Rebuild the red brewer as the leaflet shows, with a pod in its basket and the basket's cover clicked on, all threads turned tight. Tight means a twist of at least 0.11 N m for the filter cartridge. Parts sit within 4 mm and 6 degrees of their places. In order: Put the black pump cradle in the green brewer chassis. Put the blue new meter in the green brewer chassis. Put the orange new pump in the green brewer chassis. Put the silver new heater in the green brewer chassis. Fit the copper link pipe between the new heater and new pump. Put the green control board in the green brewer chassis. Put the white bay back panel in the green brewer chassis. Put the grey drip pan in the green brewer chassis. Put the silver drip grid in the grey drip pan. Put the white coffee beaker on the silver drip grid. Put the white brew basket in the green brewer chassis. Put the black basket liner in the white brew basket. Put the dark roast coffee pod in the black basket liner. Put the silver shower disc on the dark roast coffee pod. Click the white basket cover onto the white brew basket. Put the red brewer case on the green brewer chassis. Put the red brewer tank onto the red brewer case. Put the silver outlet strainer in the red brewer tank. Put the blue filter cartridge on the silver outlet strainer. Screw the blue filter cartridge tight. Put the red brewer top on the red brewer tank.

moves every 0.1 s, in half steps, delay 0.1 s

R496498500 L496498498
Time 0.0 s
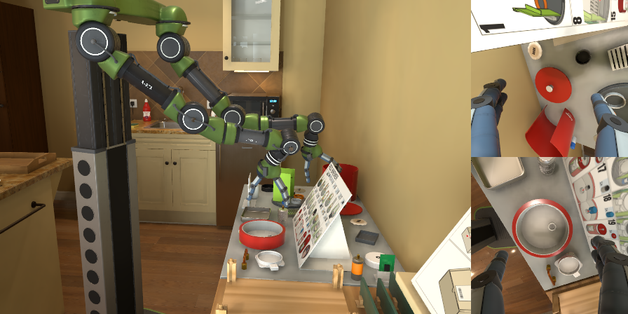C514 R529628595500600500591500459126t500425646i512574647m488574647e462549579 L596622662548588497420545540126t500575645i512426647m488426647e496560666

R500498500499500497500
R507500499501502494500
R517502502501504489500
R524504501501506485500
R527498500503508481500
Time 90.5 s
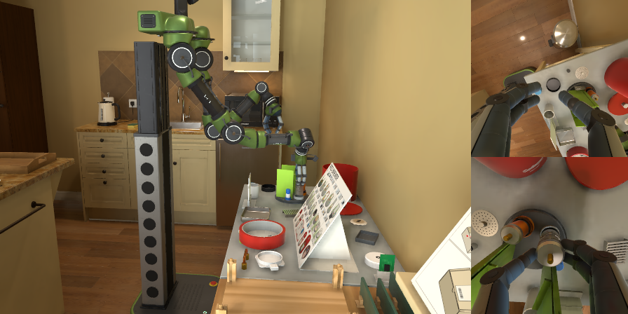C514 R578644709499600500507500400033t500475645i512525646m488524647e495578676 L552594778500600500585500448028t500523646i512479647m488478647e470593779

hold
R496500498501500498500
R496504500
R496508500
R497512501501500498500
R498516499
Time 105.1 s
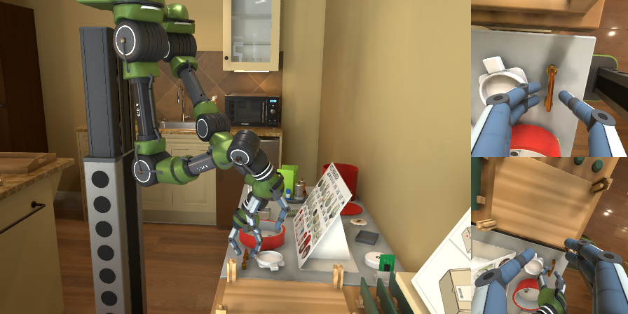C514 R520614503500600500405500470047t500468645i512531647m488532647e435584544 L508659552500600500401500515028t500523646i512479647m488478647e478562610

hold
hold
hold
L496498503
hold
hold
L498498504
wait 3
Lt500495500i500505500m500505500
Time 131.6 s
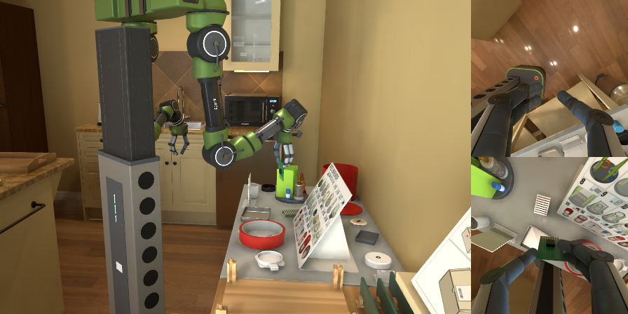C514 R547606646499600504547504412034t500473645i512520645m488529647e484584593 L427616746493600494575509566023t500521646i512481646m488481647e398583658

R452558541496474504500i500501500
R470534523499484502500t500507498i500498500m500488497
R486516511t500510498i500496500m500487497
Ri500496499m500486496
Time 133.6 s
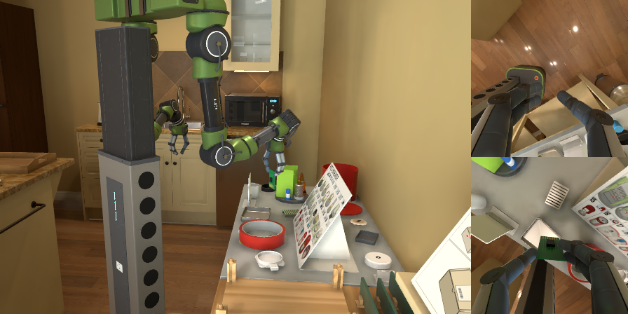C514 R540616655496600502560503420036t500473646i512522646m488528647e483584599 L428615748493600495575509566023t500521646i512481646m488481647e398583663

Rt500503499m500493499 B538534499
B545539499
Rt500503499m500494499 B548541499
B548541499
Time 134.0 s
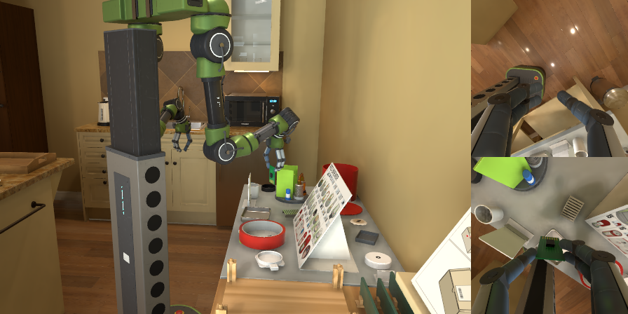C514 R543616678496600501560503420037t500472646i512523646m488528647e486584622 L431616772493600494575509565023t500521646i512481646m488481647e401583687

Rt500505499i500499500m500492498 B545539499
Rt500507498i500498499m500491497 B540534499
B533528499
Rm500491498 B524521499
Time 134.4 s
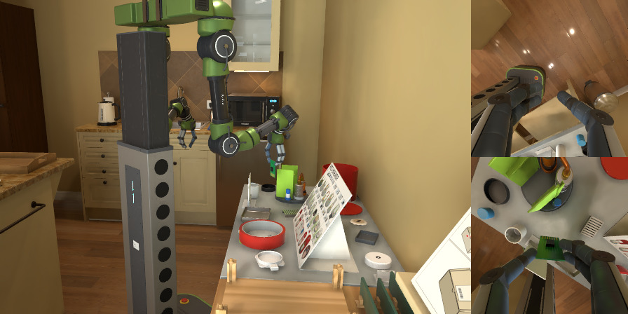C514 R546616703496600501559503420036t500472646i512522646m488528647e488584645 L434616797493600494575509565023t500521646i512481646m488481647e404583709

Rt500507498i500498499m500489497 B514512500
Rt500510498i500496499m500487497
Rm500486497
hold
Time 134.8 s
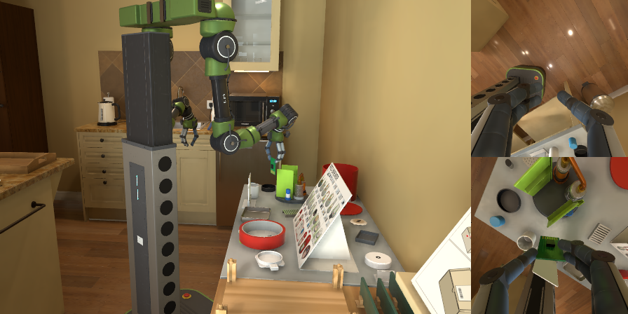C514 R547616710496600501559503420034t500473645i512520645m488528647e488584649 L435617804493600494575509565023t500521646i512481646m488481647e405583714

Rt500508498i500499500m500488497
Rt500506499i500502501m500489498
Rt500504499i500503501m500491498
Rt500502499i500504501m500492498
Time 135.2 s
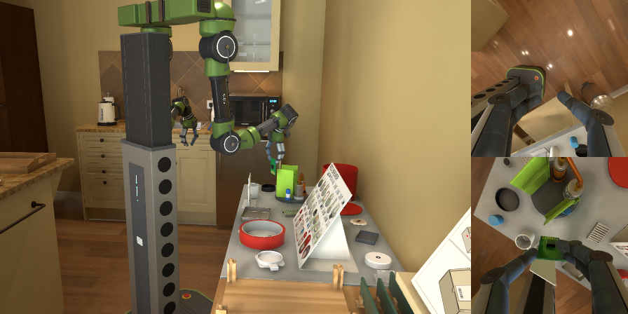C514 R547616708496600501559503420033t500474645i512518645m488529647e489584649 L435616802493600494575509565023t500521646i512481646m488481647e405583714

Rt500502500i500504501
hold
Rt500506499i500499500m500490498
Rt500510497i500496499m500488498
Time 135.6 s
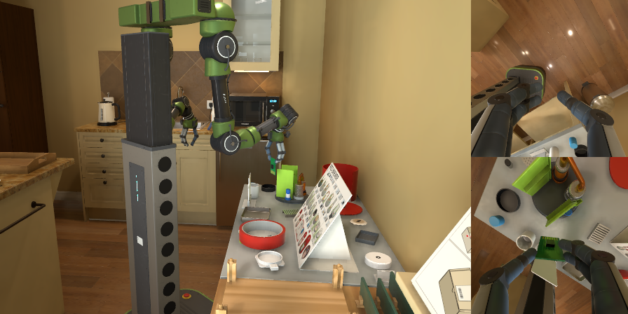C514 R547616709496600501559503420036t500472646i512523646m488528647e489584649 L435616803493600494575509565023t500521646i512481646m488481647e405583714

Rm500489498
Rt500508498i500498499m500490498
R500492500t500506499i500501500m500490498
R500478500503500499500t500504499m500491498
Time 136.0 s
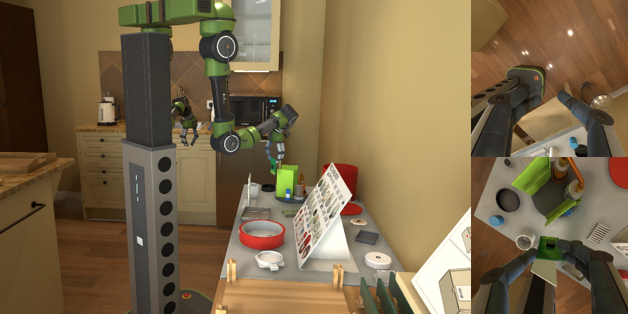C514 R547616709496600501559503420033t500474645i512519645m488529647e489584649 L435616802493600494575509565023t500521646i512481646m488481647e405583714

R503456508506500496500i500502500
R510436525513498493500t500504499
R520432544516492490500t500506499m500489497
R531448563517484488500t500508498i500499500m500488497
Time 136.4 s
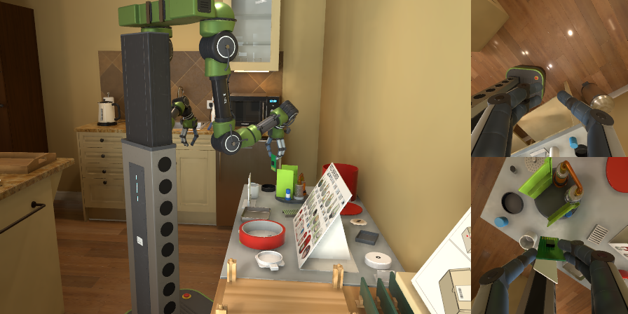C514 R548610710498600504559504420035t500473645i512521645m488529647e490584650 L435616802493600494575509565023t500521646i512481646m488481647e405583714

R538468575514476489500t500509498i500497500m500487497
R539486583511470488500t500510498
R541496583506468488500t500509498
R538502584505466485500t500507499i500501500m500489498
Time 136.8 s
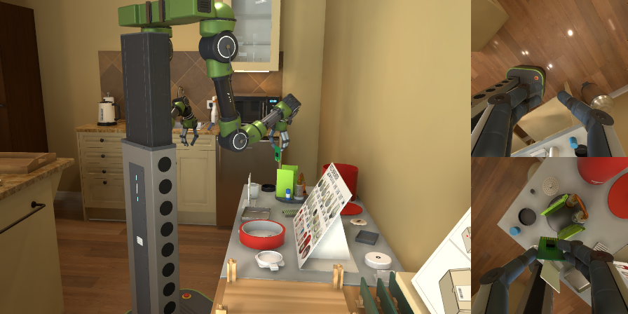C514 R554604722503599512569507428033t500473645i512519645m488528647e498582656 L435616802493600494575509565023t500521646i512481646m488481647e405583714

R539516583501464485500t500505499i500502500m500490498
R536536579495460484500t500503499i500504500m500491498
R534560574489456486500t500502500i500504501m500492499
R530580565483456489500
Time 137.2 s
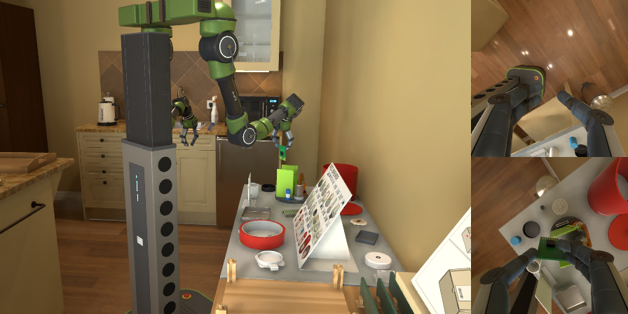C514 R561606736509599514583501444034t500473645i512520645m488529647e507578666 L435616802493600494575509565023t500521646i512481646m488481647e405583714

R525594553479456496500t500506499i500499500m500490498
R517600538475460505500t500508498m500490497
R513598522471462512500t500507498m500491498
R513590505471468521500t500506499i500501500m500492498
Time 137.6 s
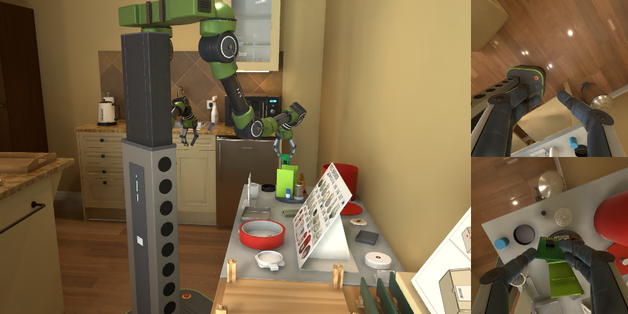C514 R565621746509599505594493467035t500472646i512522646m488528647e515572677 L435616802493600494575509565023t500521646i512481646m488481647e405583714

R521574481476474521500t500504499m500492498
R533552456
R541534440496494504500
R542520439502502496500t500506499i500499500m500491498
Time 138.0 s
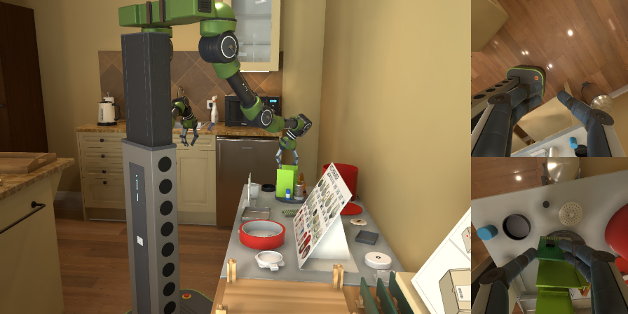C514 R569635745498600491598500483036t500472646i512522646m488528647e526562687 L435616803493600494575509565023t500521646i512481646m488481647e405583714

R532512449502502496500t500508498i500497500m500490498
R520510470498500499500t500509497m500489497
R510510485496498503500t500508498
R502506496496498503500t500506499i500501500m500491498
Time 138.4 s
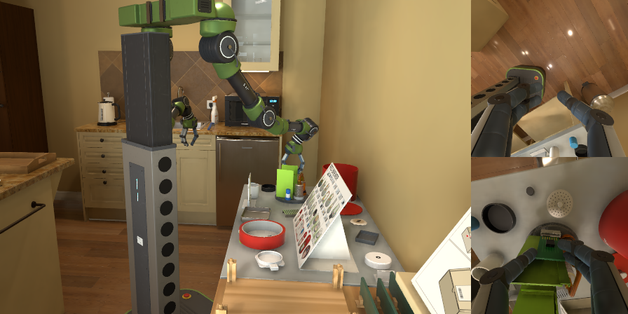C514 R575638736499600492598500482034t500473645i512520646m488528647e528562684 L435616802493600494575509565023t500521646i512481646m488481647e405583714

Rt500505499
Rt500504499i500502500m500491498
Rm500492498
Rm500491498
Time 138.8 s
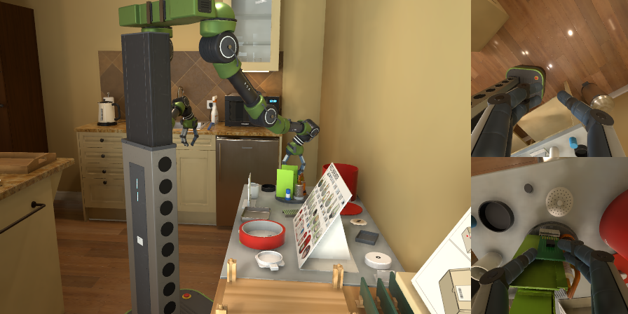C514 R576639736498599490599501483035t500473645i512521646m488528647e530561685 L435616803493600494575509565023t500521646i512481646m488481647e405583714

R499498497t500507499i500499500m500489498
Rt500509498i500497499m500488497
hold
Rt500508498i500499499m500489497
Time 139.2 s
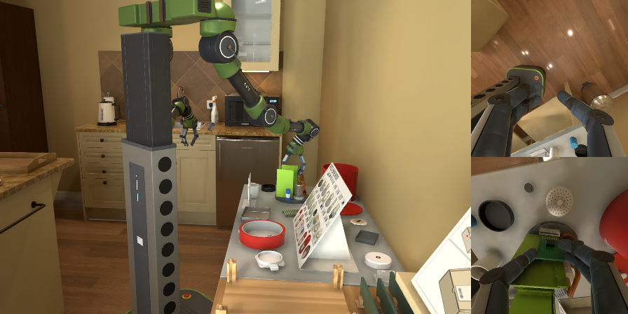C514 R575639736498599490599501483034t500473645i512520645m488528647e530560685 L435616802493600494575509565023t500521646i512481646m488481647e405583714

Rt500506499i500501501m500490498
Rt500505499i500502501m500491498
hold
Rt500504499i500501500
R498498499503498499500i500502500m500492498
R496498500506496496500t500503499
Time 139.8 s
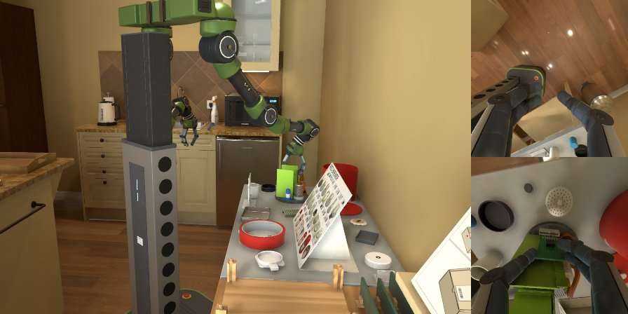C514 R576639736498599490599501483035t500473645i512521646m488528647e530561685 L435616802493600494575509565023t500521646i512481646m488481647e405583714

R496500500509494496500t500505499i500501500m500490498
R494504499509496496500t500508498i500498499m500489497
R496512498t500511498i500495499m500487497
R496520498t500511497
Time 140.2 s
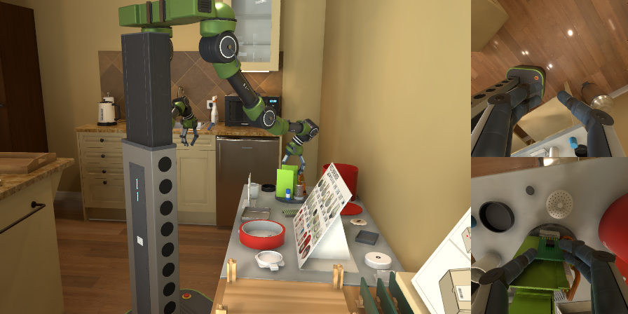C514 R575639736500600494599499486036t500472645i512522646m488528647e528563683 L435616802493600494575509565023t500521646i512481646m488481647e405583714

R498526499t500510498i500497500
R499528497t500507498i500501500m500489497
R499526497t500505499i500503501m500490498
R499522497t500503500i500504501m500491498
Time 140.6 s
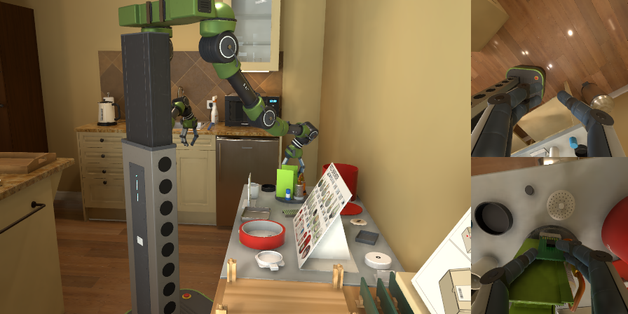C514 R575643736500600495599499486033t500474645i512518645m488528647e529562683 L435616802493600494575509565023t500521646i512481646m488481647e405583714

R498516499t500502500i500504501m500492498
hold
Rm500493498
Rt500504499
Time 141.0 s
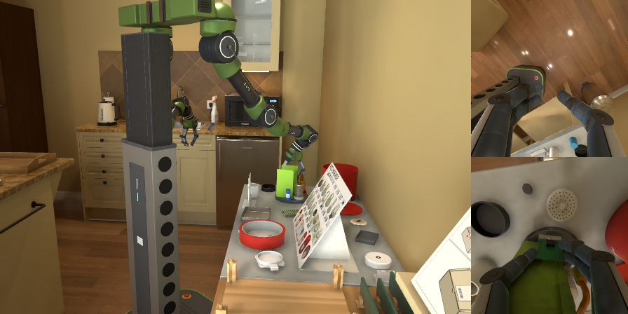C514 R575647736500600495599499486036t500472646i512522646m488528647e530561685 L435616802493600494575509565023t500521646i512481646m488481647e405583714

Rt500506498i500499499m500491498
Rt500507498i500498499m500490498
Rt500506499i500498500m500492499 L499500497
R499498497t500502500i500500501m500497500 L505504491
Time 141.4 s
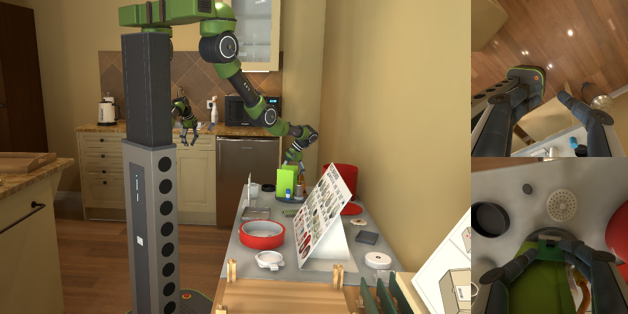C514 R575647736500600495599499486035t500473645i512521645m488528647e530561685 L435616802493600494575509565023t500521646i512481646m488481647e405583714

R499496497t500499501i500502501m500501500 L511508483
Rt500497500i500504500m500502499 L521520472
R499494497t500496500i500505500m500503500 L529530465
R499484497t500495500i500506500m500504500 L530534463
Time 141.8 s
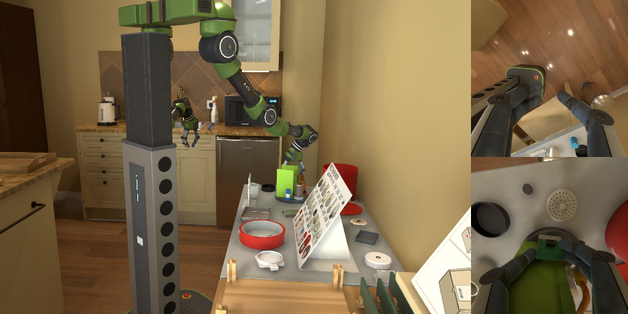C514 R575647736500600495599499486039t500471646i512523646m488530647e530561684 L437618800493600494575509565023t500521646i512481646m488481647e404583712

R498470499501500498500t500494500i500508501m500504500 L524530470500498500500
R496450498505504494500m500502500 L514520480
R496430498512508486500t500497499i500505500
R496414496520516479500t500500499 L501504494
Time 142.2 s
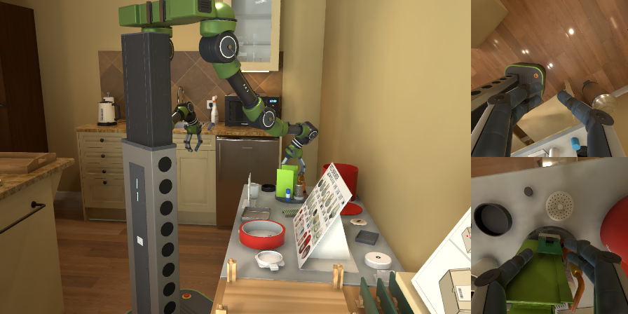C514 R575641736502600497599497485050t500465646i512531647m488534647e528563683 L441623795493600494575509566023t500521646i512481646m488481647e401582708

R494402495524522474500 L499500497
R494392490528526476500t500501500
R494386486531528480500
R497402480526528489500
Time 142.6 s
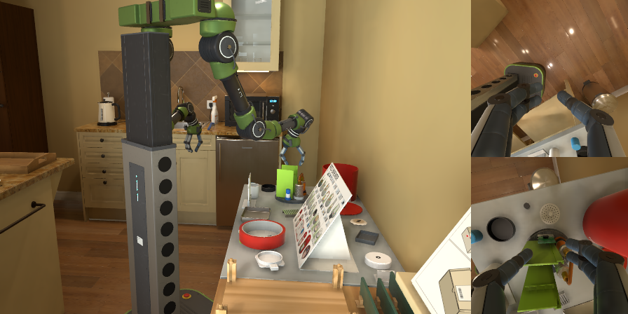C514 R575625736516598509595487472051t500465645i512533646m488534647e517573673 L441623795493600494575509566023t500521646i512481646m488481647e400582708

R498426477520528497500
R500452478513522502500
R501470480509516505500
hold
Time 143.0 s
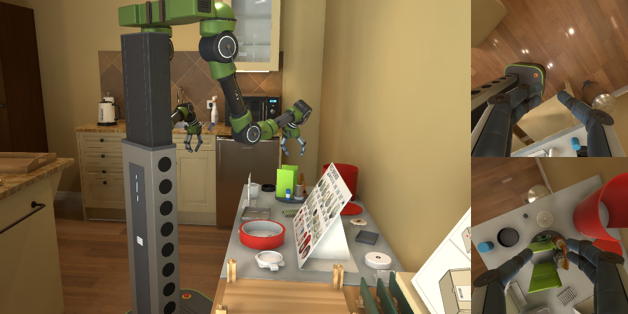C514 R575613733521596517589488457051t500465645i512533646m488534647e511577666 L441623795493600494575509566023t500521646i512481646m488481647e400582708

R499492493
R499496497500502500500
hold
hold
hold
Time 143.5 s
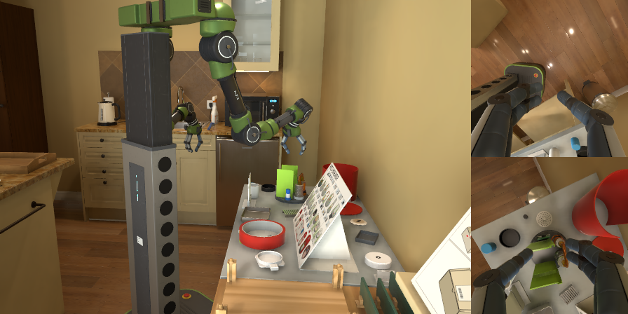C514 R575612732521596518588490454051t500465645i512533646m488534647e511577665 L441623795493600494575509566023t500521646i512481646m488481647e400582708

hold
hold
L499498497
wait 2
B499499497
B495497487
B489494471
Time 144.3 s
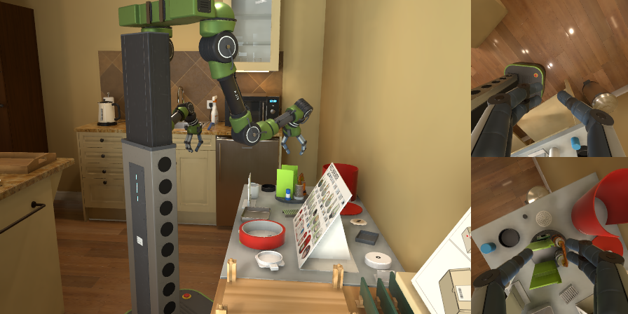C514 R576612731521596517588489453051t500465645i512533646m488534647e511577665 L442623795493600494575509565023t500521646i512481646m488481647e400582708

R497498492 B483490455
B478487443
B474486435
B472485430
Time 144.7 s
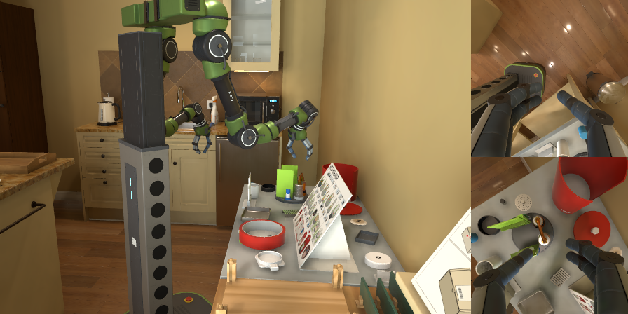C514 R579612701523596514580489442051t500465645i512533646m488534647e507577648 L456623783492600495584509554023t500521646i512481646m488481647e402582704

B473485429
B475486433
B477488441
L500502504 B482490453
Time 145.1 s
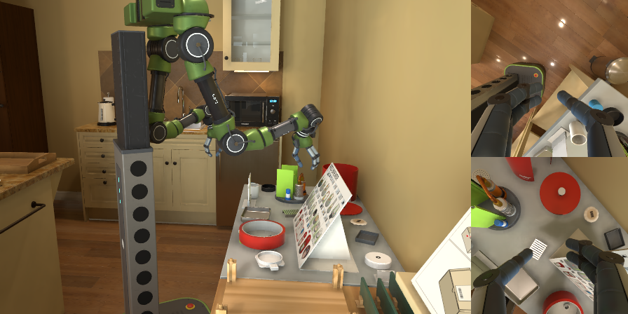C514 R576612654526596509566490425051t500465645i512533646m488534647e492577616 L475623761491600497593509534023t500521646i512481646m488481647e405582696

B488493467
B494496483
B498496490
B499493483
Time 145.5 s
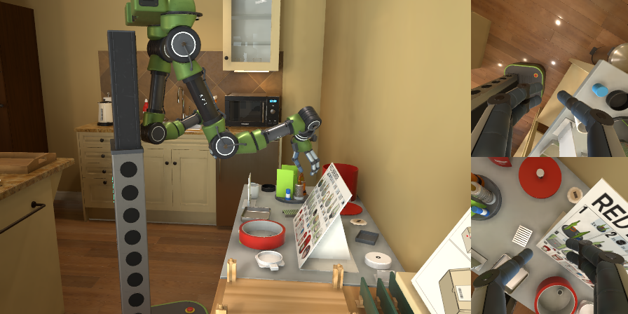C514 R574612641526596508561490421051t500465645i512533646m488534647e488577608 L479623754491600498595509528023t500521646i512481646m488481647e405582694

B498486467
B497480451
B496475439
B495472432
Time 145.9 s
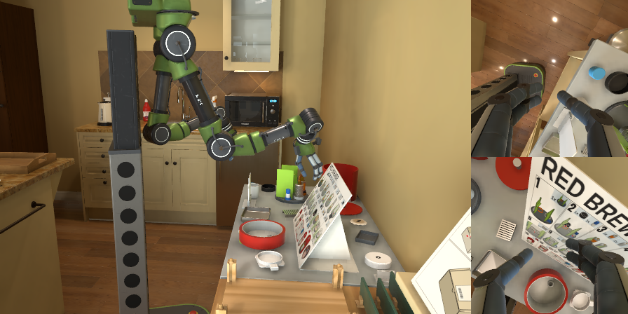C514 R573612619527596504552489415051t500465645i512533646m488534647e485577597 L492624742491600498598509517023t500521646i512481646m488481647e410582689

B494470429
B495471430
B495474436
B496479446
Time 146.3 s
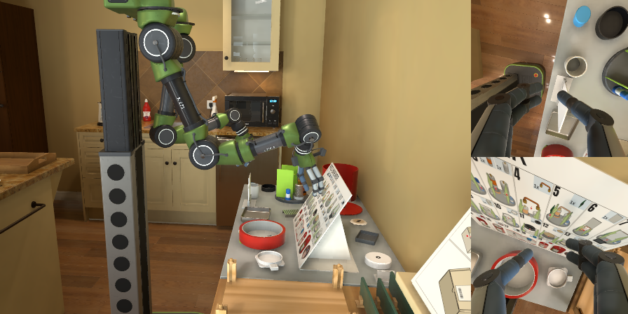C514 R564612573527596499533490406051t500465645i512533646m488534647e473577572 L510623710491600501600509497023t500521646i512481646m488481647e419582677

B497484459
B499490474
hold
hold
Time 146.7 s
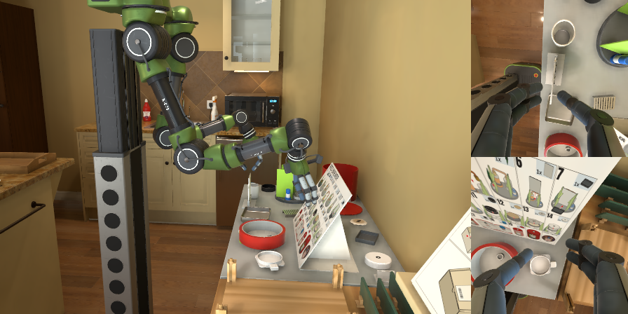C514 R556612552527596496523490403051t500465645i512533646m488534647e464577558 L517623694491600502599509486023t500521646i512481646m488481647e424582669

hold
hold
hold
hold
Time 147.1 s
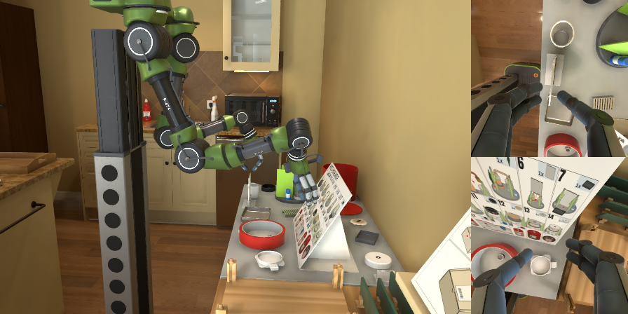C514 R557612553527596496523489403051t500465645i512533646m488534647e464577558 L517623696491600501599509487023t500521646i512481646m488481647e424582669

hold
hold
hold
L499508502
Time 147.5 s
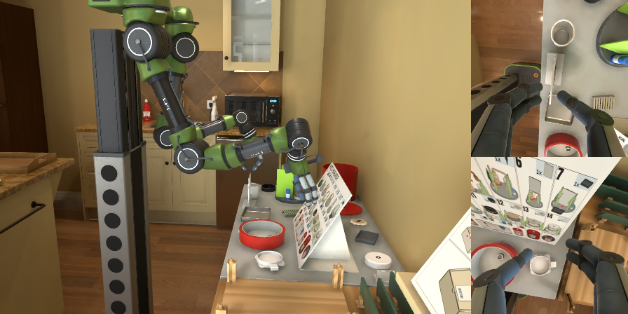C514 R556612553527596496523490403051t500465645i512533646m488534647e464577558 L517623695491600501599509487023t500521646i512481646m488481647e424582669

L499518502
L497532501
L497542501
L497546501500498500500
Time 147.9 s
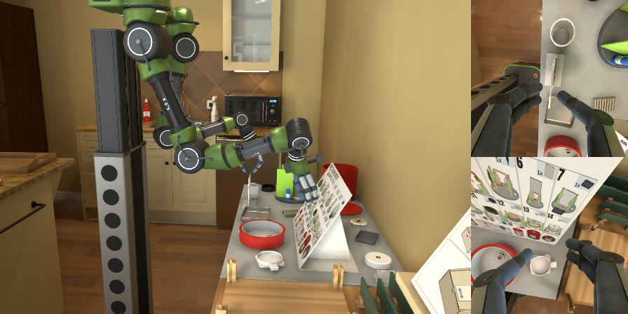C514 R557612553527596496523490403051t500465645i512533646m488534647e464577558 L517627695491600501599509487023t500521646i512481646m488481647e424582669

L499544502
L499536502
L500526500
L498514499
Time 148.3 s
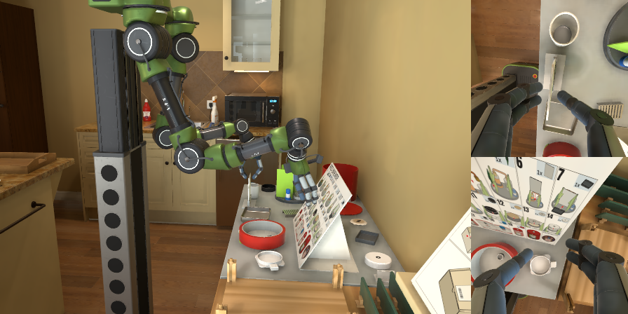C514 R557612553527596496523490403051t500465645i512533646m488534647e464577558 L517634695490600501599510487023t500521646i512481646m488481647e423582669

hold
hold
L497500501
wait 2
Lt500495500i500505500m500505500
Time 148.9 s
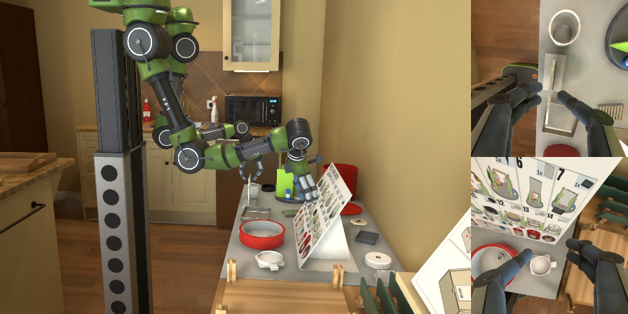C514 R557612553527596496523490403051t500465645i512533646m488534647e464577558 L517635695491600501599509487023t500521646i512481646m488481647e423582669

hold
Lt500495500m500506500
Lt500495500i500505500m500506500
Lt500495500i500505500m500506500
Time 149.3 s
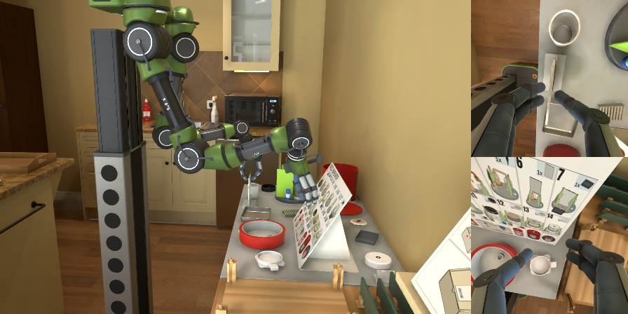C514 R557612553527596496523490403051t500465645i512533646m488534647e464577558 L517635695491600501599509487013t500516646i512486646m488486647e423582669

Lt500495500i500505500m500506500
Lt500495500i500505500m500506500
Lt500495500i500505500m500506500
R492498498500502500500 L498496499t500495500i500505500
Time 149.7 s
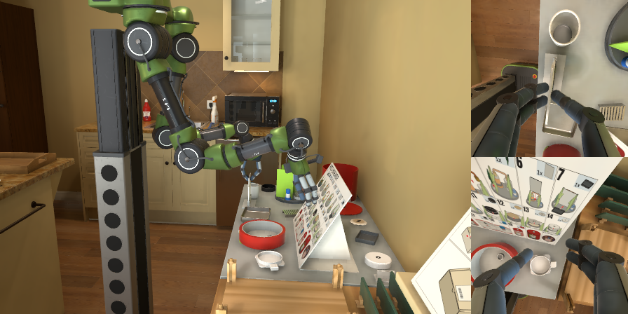C514 R557612553527596496523490403051t500465645i512533646m488534647e464577558 L517635695491600501599509487001t500510646i512492647m488492648e423582669

R480498495502506501500 L498490499t500496498i500502499m500504498
R457498487502514501500 L498478499t500490495i500506497m500508496
R429498480504524502500 L497464501t500485491i500510494m500513493
R406504473506530505500 L497444501t500485491i500511494m500513493
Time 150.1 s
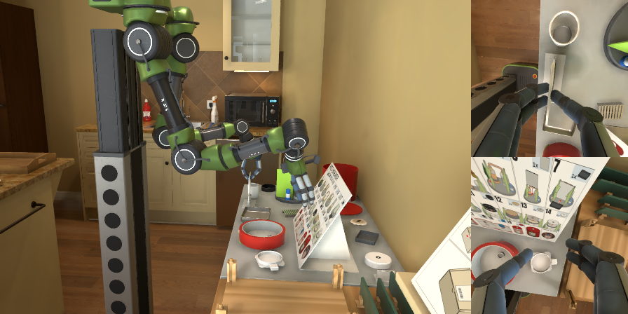C514 R553612551526596495519490402051t500465645i512533646m488534647e462578558 L517633695491600501599509487000t500508646i512493647m488493647e423582669

R389514466507534508500 L497426501t500485492i500512494m500514493
R387532465507532513500 L507408504500502500500i500512495
R391552467507528517500 L522394509m500513494
R409560472507522517500 L543386517500506500500
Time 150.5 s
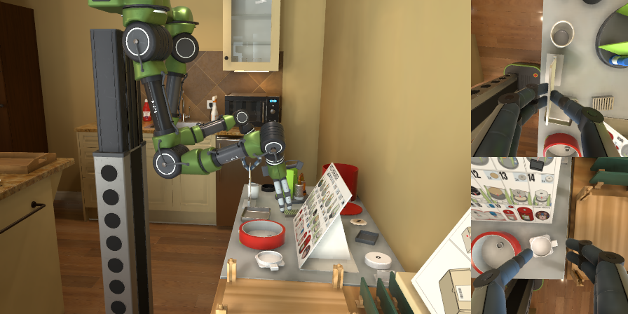C514 R535615546521598495500495400051t500465645i512533646m488534647e447582560 L518621696491600501599509487000t500508644i512493646m488494647e425582669

R432556479507516513500 L563388525500508500500
R457538487504510506500 L578392533499510502500
R476520494501506503500 L585398536499510502500
L590402539499512502500
